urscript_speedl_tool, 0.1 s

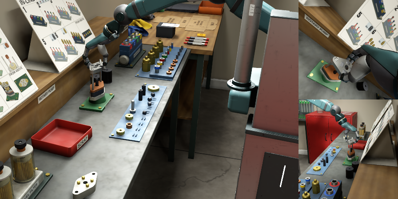R -192 509 1390, 1 100 1, -95 1 31, 48, tips 16 14 124, 21 77 125, 4 77 125. Base. Camera 1472, 1 42 91, 100 -3 0

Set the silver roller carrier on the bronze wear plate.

speedl(in_tool([0.001, -0.002, 0.145, 0.00, 0.00, 0.00]), a=5)
rq_move(167)
set_thumb([0.000, 0.000, 0.000])
set_index([0.000, 0.000, 0.000])
set_middle([0.000, 0.000, 0.000])
set_base([0.000, 0.000, 0.00])
